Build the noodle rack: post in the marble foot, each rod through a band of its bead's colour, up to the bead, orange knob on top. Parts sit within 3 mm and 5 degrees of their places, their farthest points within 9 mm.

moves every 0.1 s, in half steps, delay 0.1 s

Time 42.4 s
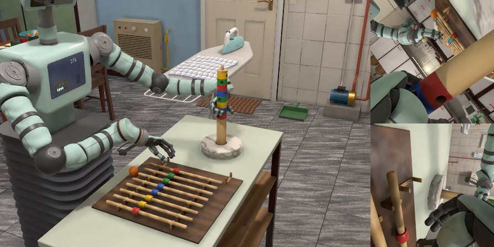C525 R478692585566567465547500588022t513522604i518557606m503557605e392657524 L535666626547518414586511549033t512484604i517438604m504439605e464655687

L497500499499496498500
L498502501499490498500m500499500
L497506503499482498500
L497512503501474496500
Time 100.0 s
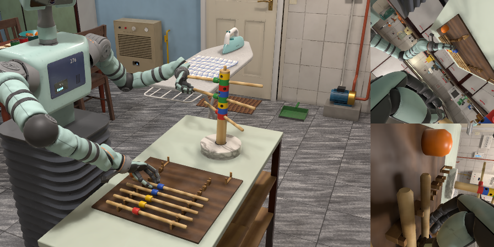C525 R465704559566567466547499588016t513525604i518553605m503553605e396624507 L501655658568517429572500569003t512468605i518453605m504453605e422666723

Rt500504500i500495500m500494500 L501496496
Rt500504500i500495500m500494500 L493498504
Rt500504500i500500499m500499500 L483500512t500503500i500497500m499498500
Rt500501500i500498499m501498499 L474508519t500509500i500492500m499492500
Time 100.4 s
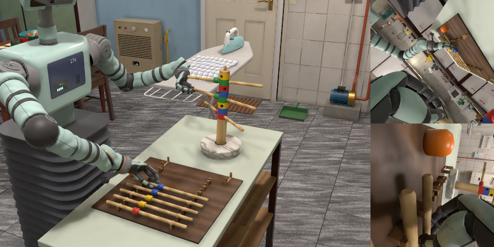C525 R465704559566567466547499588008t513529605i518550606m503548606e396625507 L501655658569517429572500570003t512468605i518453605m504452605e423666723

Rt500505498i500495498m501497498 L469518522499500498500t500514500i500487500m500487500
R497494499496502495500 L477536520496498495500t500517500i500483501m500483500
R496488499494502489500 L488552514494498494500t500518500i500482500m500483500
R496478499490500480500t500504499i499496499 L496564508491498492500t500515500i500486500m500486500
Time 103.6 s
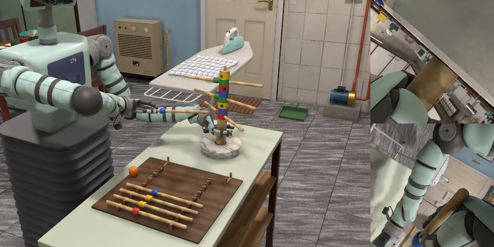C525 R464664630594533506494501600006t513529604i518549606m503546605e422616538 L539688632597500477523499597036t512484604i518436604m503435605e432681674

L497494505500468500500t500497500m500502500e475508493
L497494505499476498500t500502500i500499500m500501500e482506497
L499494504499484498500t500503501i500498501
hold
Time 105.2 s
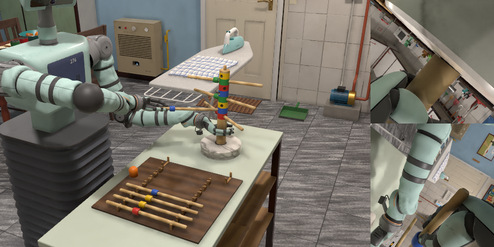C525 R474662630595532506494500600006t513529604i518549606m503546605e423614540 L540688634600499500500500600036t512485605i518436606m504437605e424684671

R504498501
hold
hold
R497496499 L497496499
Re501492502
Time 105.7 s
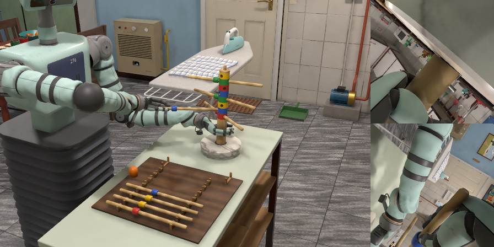C525 R475662630595532506494500600006t513529604i518549606m503546605e423614540 L540688634600499500500500600036t512485605i518437605m504437605e424684671

Li500500501
hold
hold
R499498498t501507498i500495498m501499499
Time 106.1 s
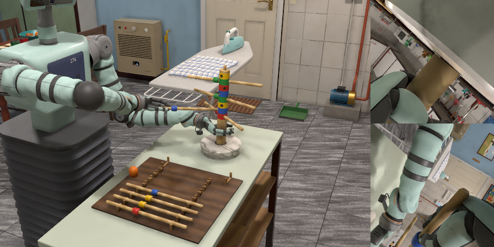C525 R475662630595532506494500600006t513529604i518549606m503546605e423613541 L540688634600499500500500600036t512485605i518436605m504437605e424683671

R504500499499500498500t501509497i500494497m501498499
R513502500t501510497i500493497m500497499
R521504500499500498500
R534502502t501510497
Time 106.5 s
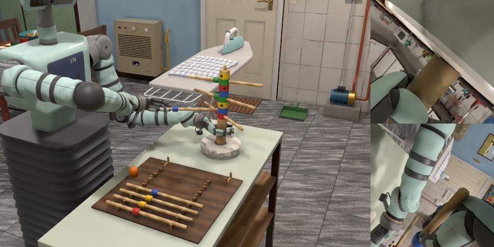C525 R477663630595531506494501600005t513530604i518548605m504546605e423613541 L540688634600499500500500600036t512485605i518436606m504437605e424683671

R547500502500500500500
R558500503501500502500t502511496i499492497
R563500501501500504500t501509497i499494498 Li500501499
R566500502t500503499i500498499m500499499
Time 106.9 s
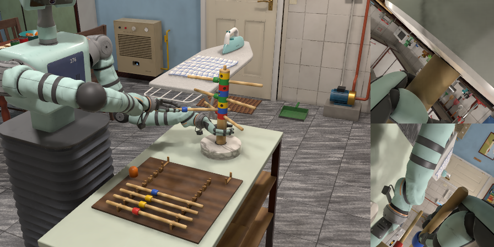C525 R488664631595532506494501600004t513530604i519548605m503545605e424615544 L540688634600499500500500600036t512485605i518436606m504437605e424683671

R568498502t500499500i500501500m500501500
R568498502t500498500i500501500m500502500
R568500504t500498500i500502500m500502500
R564500503500500500500t500497500i500502500m500503500 Li500499500
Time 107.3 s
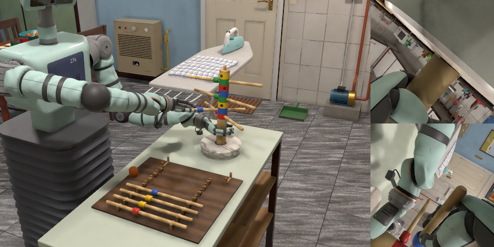C525 R503664631594533506494500600007t513529604i519550606m503546605e425618551 L540688634600500500500500600035t512485605i518437605m504437605e424683671

R553498502t500498500
R538498501t500499500 Li500499501
R527498500500500500500m500503500
R515498500t500501500
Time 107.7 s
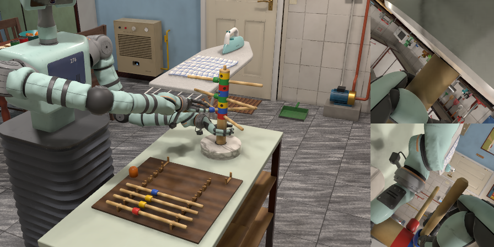C525 R516665632594533506494500600011t513526604i519552606m503549605e425624560 L540688634600500500500500600036t512485605i518436605m504437605e424683671

R506498500m500502500
R502496499 Li500501500
R497496499
hold
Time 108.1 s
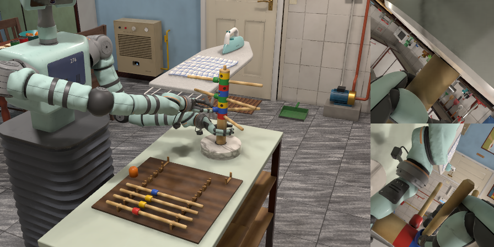C525 R519665632594533506494500600012t513527604i519552606m503552605e425626563 L540688634600499500500500600036t512485605i518436606m504437605e424683671

hold
Rt500497500i499503500m500503500 L499496498e508500512
R494494500t500495500i499505499m500505500 Lt500497500i500502500m500502501e510500518
R483488499 L501494497t500494500i500501500m500505501
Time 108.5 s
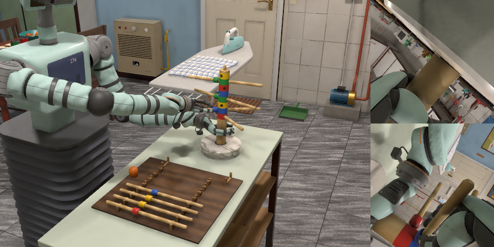C525 R519665632594533506494500600015t513526604i518553606m503553605e425626563 L540688634600499500500500600036t512485605i518436606m504437605e425683672

R470482497i500502500 L501494497m500505500e510496512
R450478493m501501500 Lt500495500m500506500
R432476490e503442451 Lt500495500m500506500
R414482481e496444442 Lt500495500m500506500
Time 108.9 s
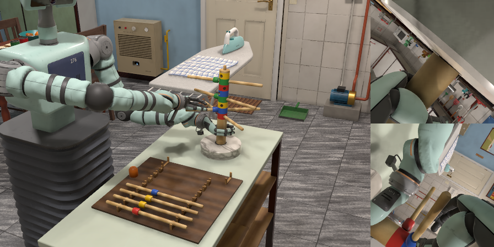C525 R511662631594533506494500600021t513522604i518556605m503557605e426620556 L540688633600499500500500600026t513479605i518437606m504443606e426683675

R404488474e489454438 Lt500496500m500506500
R406488461501502502500 Lt500496500m500506500
R418488446502506506500 Lt500495500m500506500
R437486428501512510500 Lt500495500m500506500
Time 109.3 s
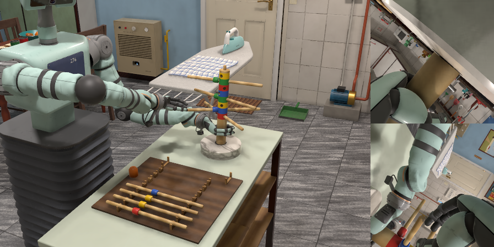C525 R489660622594535504496500600021t513522604i518556605m504557605e423607539 L540688633600499500500500600016t513473605i518437606m504451606e426683675

R454486414502518512500 Lt500495500m500506500
R462494405502522514500e465468436 Lm500505500
R464504400503522516500e462472439 Lt501487495i500511498m500504497
R466514400503522516500e454488435 Lt503474487i499520494m500508494
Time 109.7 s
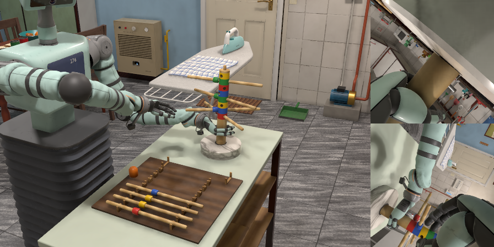C525 R481659605590543493509498600021t513522604i518556605m504557605e417602528 L540688633600499500500500600011t513470605i518437606m503456606e426683675

R467522401505522515500e451500438 L497496499498500501500t505467479i499524491m501511492
R465532404505520515500e454502447 L497496497498504501500t504474484i500516494m501510494
R463542409502520514500e456514453 L496496495500512500500t503480488i500510497
R464548413502520512500e455522456 L496496493500520500500t503482490i500510497m501506498
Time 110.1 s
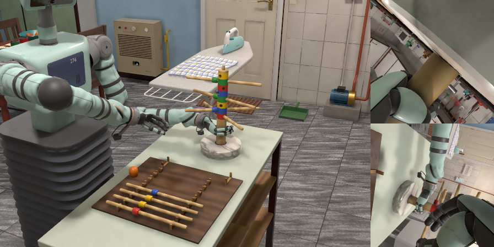C525 R474666583582553481524497597021t513522604i518556605m504557605e407601515 L540688633600500497503500600000t514458599i518451602m503462601e426683675

R465554417502518512500 L496496493500528500500
R465560421502518514500 L496496493500532500500
R466564425502518514500 L496496493500536500500
R468564431501516510500 L496496493501538502500
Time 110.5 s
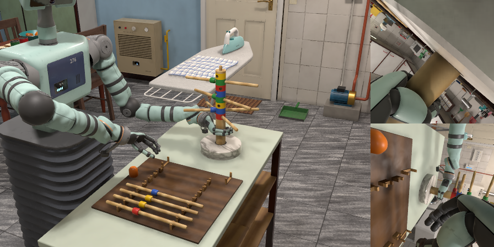C525 R466679565573562471538499593021t513522604i518556605m504557605e396607505 L540688631597500476524500597000t515458599i518451602m506462602e431681680

R470562438501514510500 L496496493501536502500
R475546455502510508500e477522488 L494496494498536501500
R483528472501506504500 L494496494498536501500
R489512487 L494498494500534500500
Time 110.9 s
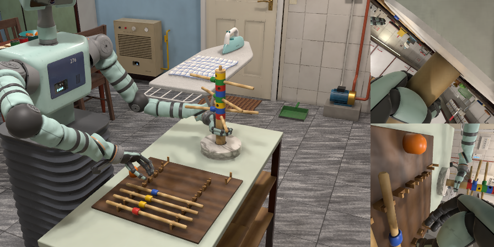C525 R460691552566567466546500589021t513522604i518556605m504557605e389614501 L539688628587500451549500587000t515458599i518451602m506462602e440676683

L494500495500530500500
L495504497500522500500t500481489i499510496m499506496
R500498500 L495506497500514500500
L496504499
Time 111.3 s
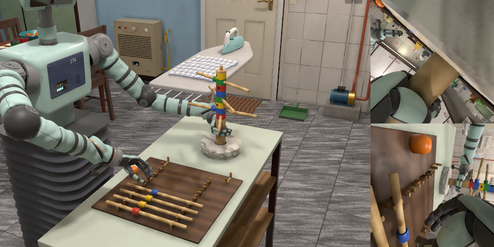C525 R460693551566567465547500588021t513522604i518556605m504557605e387615500 L538688626576500435565500576000t514458599i518451602m504462601e450670683

L496500501500502500500t502482490m501504498
L496496501
L496494501
hold
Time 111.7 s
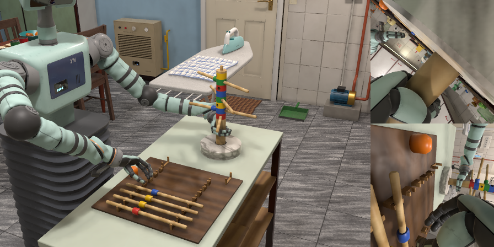C525 R460693551566567465547500588021t513522604i518556605m504557605e387615500 L538688626575500434566500575000t515458599i518451602m505462601e451669683

L496496501500500500500
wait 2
R498504501 Lt500491496i500505498m499503499
R498514501 Lt499500500i500501500m500501500
R500528500 Lt500501500i500499500m500499500
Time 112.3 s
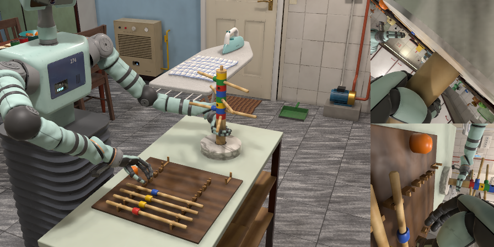C525 R460693551566567465547500588021t513522604i518556605m504557605e387615500 L538688626575500434566500575000t515459599i518451602m505462601e451669683

R499536498 Lt500501500i500498500m501498500
R499536498 Lt500501500i500498500m501497500
R500532500t500502500i500497500m500498500 Lt499503501i500497501m501495501
R500520500500502500500t500505500i500495500m500496500 Lt498516503i500488502m501485502
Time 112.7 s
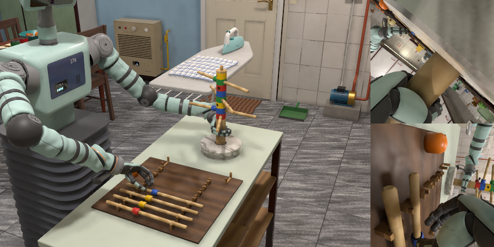C525 R460701551566567465547500588021t513522604i518556605m504557605e387622501 L538688626575500434566500575000t516461600i518448602m506461601e451669683

R497510499i500495500 Lt497525504i499481502m501478503
R498502501500500500500t500504500i500495500m500496500 Lt497526503i499482501m499481503
R498498501t500504500i500495500m500496500 Lt498513502i499494501m499488502
Ri500494499m500496500 Lt500503500i500502500m498495501
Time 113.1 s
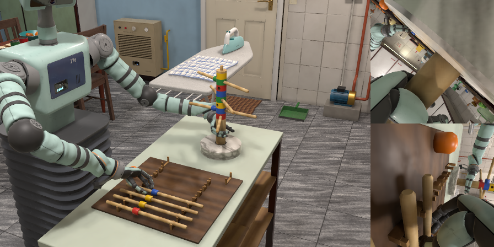C525 R460704551565567465547500588013t513527604i518551606m504553605e387625502 L538688626575500434566500575034t513482604i518430605m506442604e451669683

Rt500504500i500499499m500496500 Li500506501m498498501
Rt500504500m500496500 Lt500498500i500506500
Rt500502499i499496499m499500500 Li500505500
R496494499498500494500t500503499i499494499 L496496501
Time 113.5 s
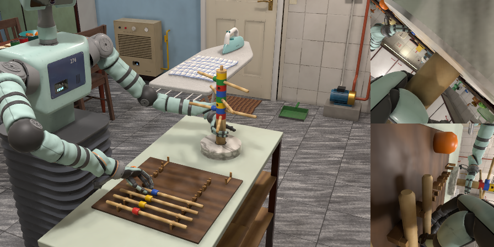C525 R461704551565567465547500588007t513530605i518550605m504549606e387625502 L538688626575500434566500575037t513485604i518434605m504437605e451669683

R496488501494500489500m500500499e497504499 L494496502
R498478501490500482500 L493496504
R496472501488500475500i500496499
R496464501485500471500 L496494501
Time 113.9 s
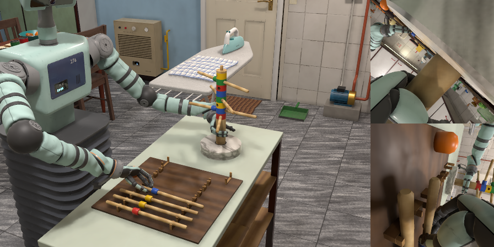C525 R460702551570560462547500588007t513529605i518549606m503550605e386626501 L537688627575500434566500575036t513485604i518436605m504437605e450670684

R496454501485500471500
R497442503485500473500t501505499i499496499m500499500e487496493
R497434509488498476500e494486494
R500434525490498482500i500495499e503486497
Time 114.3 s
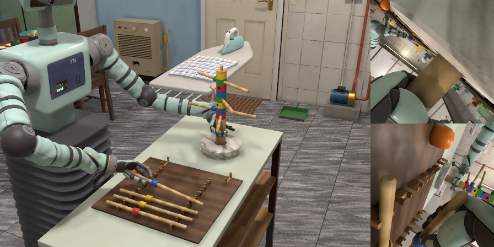C525 R460692551581540457547500588007t512529605i518549606m503549605e382628500 L537687627575500434566500575036t513485604i518436605m504437605e450670684

R499440544494496487500e516492505
R500450567498492492500e533500517
R502458585499492496500e546506527
R503462596499490498500e553512536
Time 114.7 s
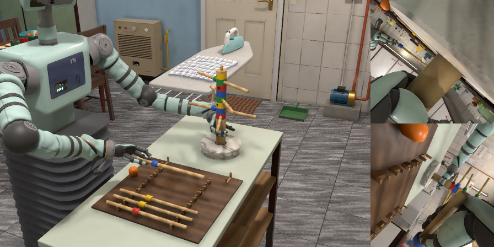C525 R461679560586530458544500590006t512530605i519548606m503549605e385626501 L537687627575500434566500575036t513485604i518436605m504437605e450670684

R502462598499490498500i499497498e557512541
R502464598499490498500e559512546
R502464598500490500500e558510551
R499462597500488500500e555508556
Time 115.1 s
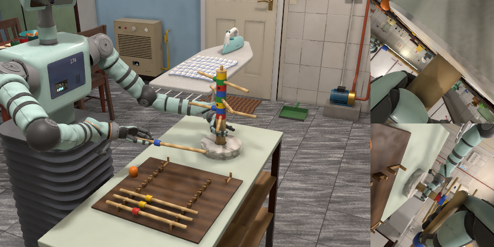C525 R462671582589529464538500593006t513530605i518548606m503549605e398629510 L537688627575500434566500575036t513485604i518436605m504437605e450670684

R499464597500488500500e555506560
R499462597499490498500e552504565
R499462597499490498500e549502568
R499462597500490500500e546498572
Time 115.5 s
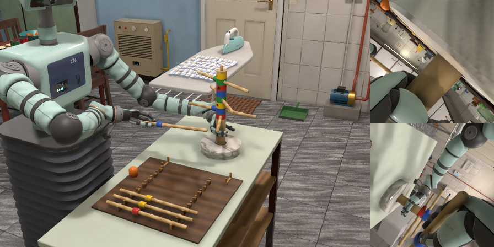C525 R462664604591529471530501595006t513530605i518548605m503549605e410630524 L537688627575500434566500575036t513485604i518436605m504437605e450670684

R498464595500490500500e542496573
R497462595502488499500e538492574
R497462595502488499500e532490576
R497464591500490500500e528486575
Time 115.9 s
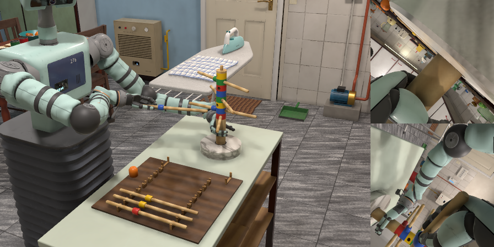C525 R463656625593529478523500597006t513530605i518548605m503549605e419630540 L537688627575500434566500575036t513485604i518436605m504437605e450670684

R496468581500492500500i500496499e522484569
R496476560499492498500
R497482537
R497488516i499496499
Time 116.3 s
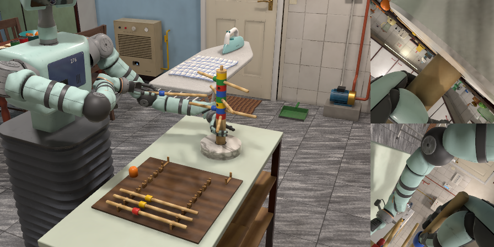C525 R463650643594529484517501599006t513530605i518548605m503549605e424627555 L537688627575500434566500575036t513485604i518436605m504437605e450670684

R497494503502498499500
hold
hold
hold
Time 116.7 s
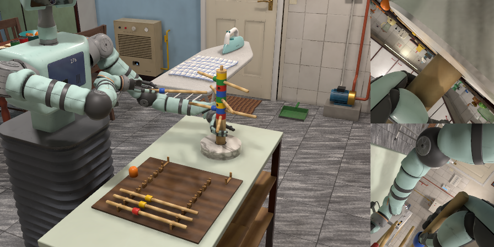C525 R463649645595528485516500599006t513530605i518548606m503549605e424627557 L537688627575500434566500575036t513485604i518436605m504437605e450670684

hold
R503496497500502500500
R509496495500504500500
R517494493499506498500
R520494491499506496500
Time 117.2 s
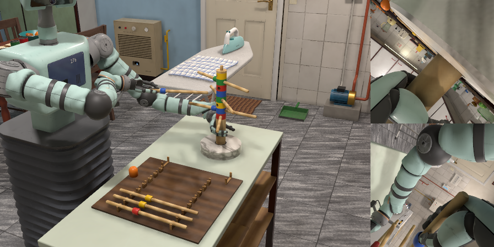C525 R464649645594529484517501599006t513530605i518548606m503549605e425627557 L537688627575500434566500575036t513485604i518436605m504437605e450670684

R518494492499506498500
R511494494499504498500
R503496497
hold
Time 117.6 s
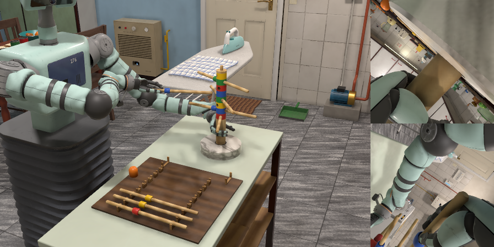C525 R469648644594527480521501598006t513530605i518548606m503549605e425627557 L537688627575500434566500575036t513485604i518436605m504437605e450670684

hold
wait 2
R499496498
R504496499
R510498497
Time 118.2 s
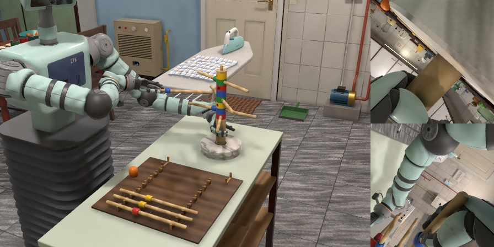C525 R469648643594527480521501598006t513530605i518548606m503549605e425626557 L537688627575500434566500575036t513485604i518436605m504437605e450670684

R511498496
R511496496
R511496496
R508496498
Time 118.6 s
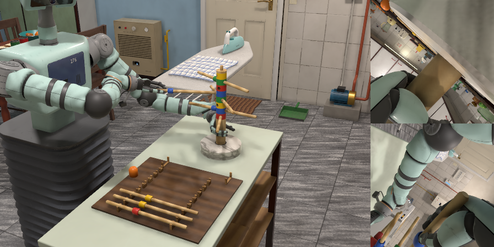C525 R472648643594527479521501598006t513530605i518548606m503549605e425625556 L537688627575500434566500575036t513485604i518436605m504437605e450670684

R504496499e503490501
hold
R497498499
hold
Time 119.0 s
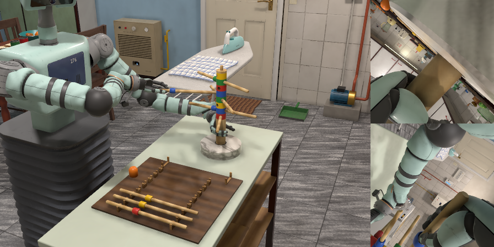C525 R474648643594527479521501598006t513530605i518548606m503549605e425624556 L537688627575500434566500575036t513485604i518436605m504437605e450670684

hold
R499496498t501506498m500499500
R503496497t501510496i500493498m500498499
R510496497m500497499
R517494495501500502500t501510496i499492497
